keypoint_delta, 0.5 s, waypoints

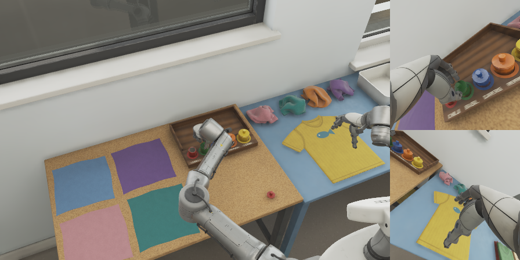R 610 1132 1016, 0 100 0, -38 0 93, 104, tips 9 -10 133, 25 112 135, 7 113 135, -11 113 131. L 22 1252 1090, 1 100 0, 38 0 -93, 29, tips 15 -28 134, 26 -73 135, 6 -74 135, -11 -44 71. Base. Camera 1338, -1 73 68, 100 2 0

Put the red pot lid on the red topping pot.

R500500500500500500500500500 L531473476498500503501500495t500500500i500499500m500500500r500500500 B500500500
